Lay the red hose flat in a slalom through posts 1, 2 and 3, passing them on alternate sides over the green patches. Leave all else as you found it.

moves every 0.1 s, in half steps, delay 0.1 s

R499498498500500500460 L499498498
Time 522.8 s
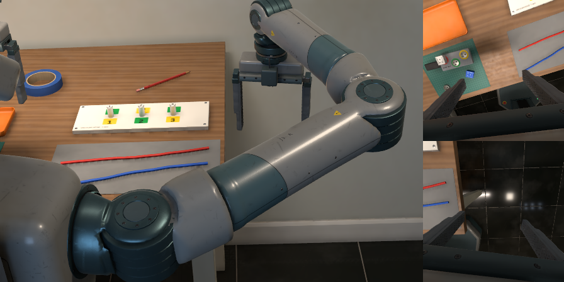C534 R521712571500600500598500480128e556656494 L370691581500600500598500480128e292638549

R478500502500510500460
R445502511500526500460
R405506522500546500460
R371508532500564500460
R344514538500578500460
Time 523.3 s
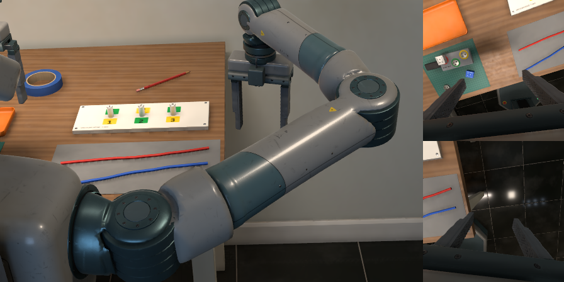C534 R510713573500600500593500462088e552656500 L370691581500600500598500480128e292638549

R327516541500588500460e414488603
R323520542500592500500
R324522541501592502478
R332528541501590502500
R338536539501590502500
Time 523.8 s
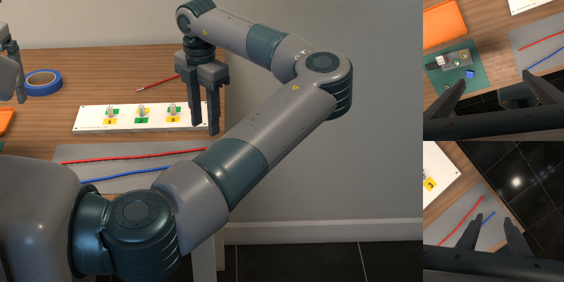C534 R478717582500600499557499418040e535654519 L370691581500600500598500480128e292638549

R350542536501584502500
R364544532503578501500
R398536522503558501500
R437520512503536501500
R472508504
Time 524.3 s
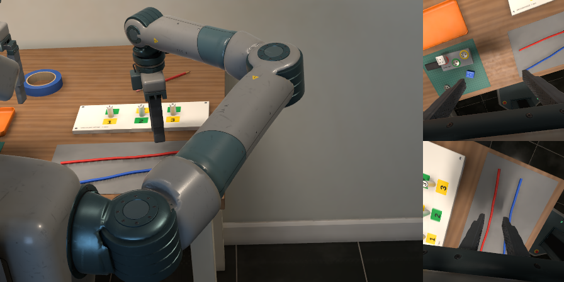C534 R454725588501600500514500401040e518657532 L369692581500600500598500480128e292638549

hold
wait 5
R502496496
hold
hold
hold
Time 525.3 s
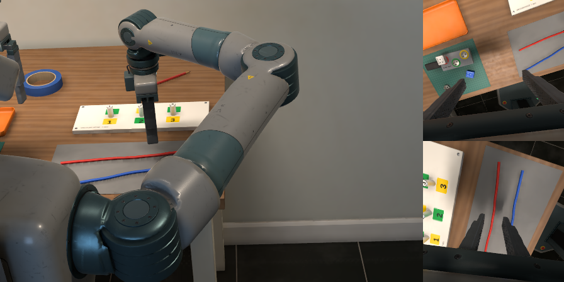C534 R453725588500600500512500401040e518657532 L369691581500600500598500480128e292638549

R501500497
R501514497
R501530497
R501550497e499522503
R501562497e499530503
R501564497
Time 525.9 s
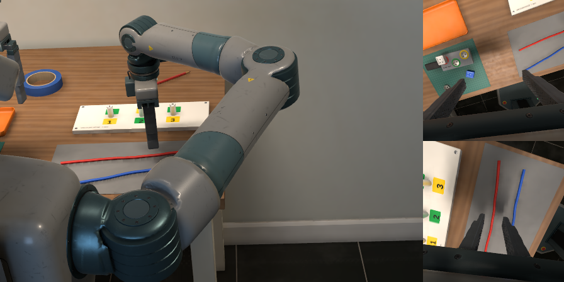C534 R453731588500600500511500401040e518660532 L369692581500600500598500480128e292638549

R500558496
R501540497
hold
hold
R501500497
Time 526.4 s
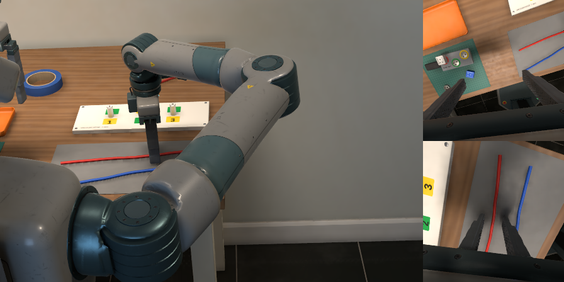C534 R453739588500600500512500401040e518664532 L369691581500600500598500480128e292638549

hold
hold
R501498497500500500460
hold
hold
hold
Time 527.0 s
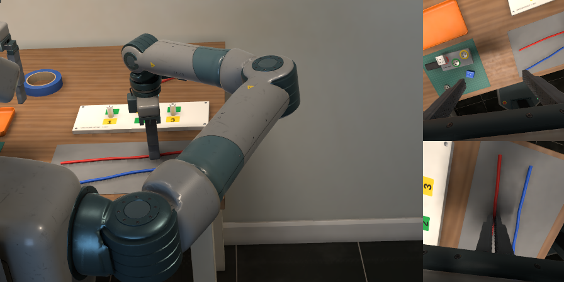C534 R453739588500600500512500401006e518664532 L369691581500600500598500480128e292638549

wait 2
R489458502
R478416507500502500500
R463368516503504501500
R455344522503506501500
R447340529504508502500
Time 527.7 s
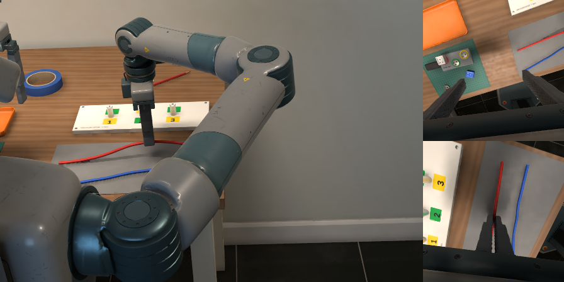C534 R449724590500600501510501401006e514656534 L369691581500600500598500480128e292638549

R447352536506510501500
R451384550506512501500
R457416570508514502500
R463444606511520502500
R471460637514524503500
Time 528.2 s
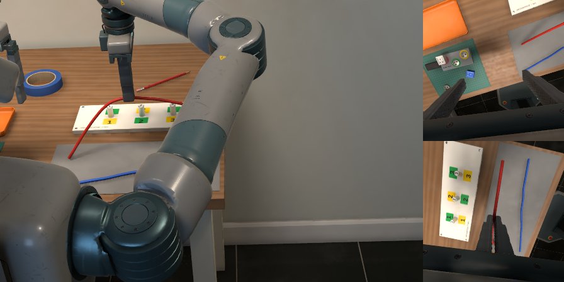C534 R440702601499600504502504400006e500645538 L369691581500600500598500480128e292638549

R480472650514524503500
R488480645514522503500
R502494627515518502500
R520510601514512500500
R540538574
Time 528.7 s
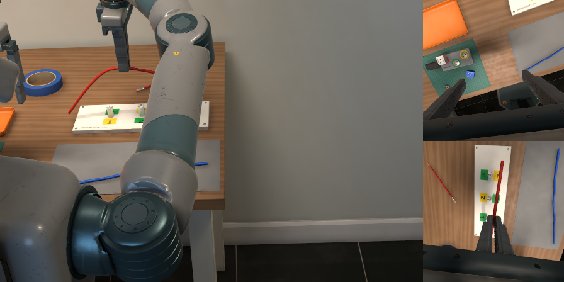C534 R437699627498599511488511401006e476646543 L369692581500600500598500480128e292638549

R558572551511502498500
R568596532506500498500
R567608516503500498500
R558602506499500498500
R547592499497500499500
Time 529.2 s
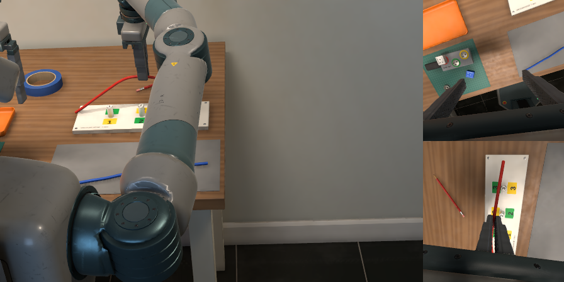C534 R448715635499599514487514402006e479656545 L370691581500600500598500480128e292638549

R533572496497500499500
R522544493497500499500
R511522495
hold
hold
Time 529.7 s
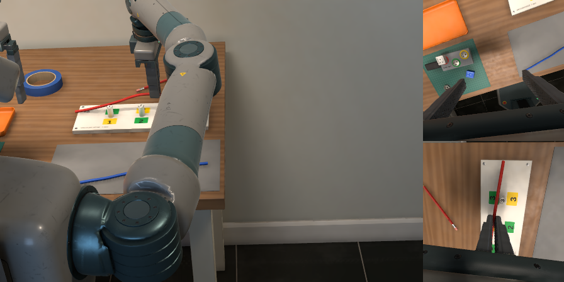C534 R452725635499599513487513402006e481661545 L369691581500600500598500480128e292638549

hold
hold
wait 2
R500498493
hold
hold
